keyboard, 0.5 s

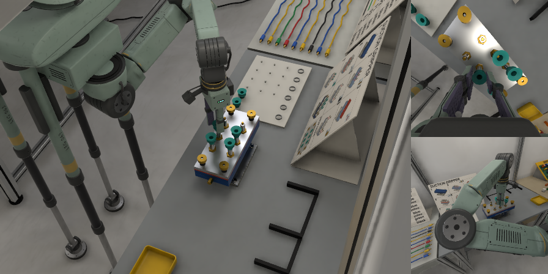R -45 1033 949, 0 100 0, 35 0 -94, 27. Base. Camera 2029, -6 75 66, 100 8 0

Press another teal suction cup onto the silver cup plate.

> d1 f5 x8
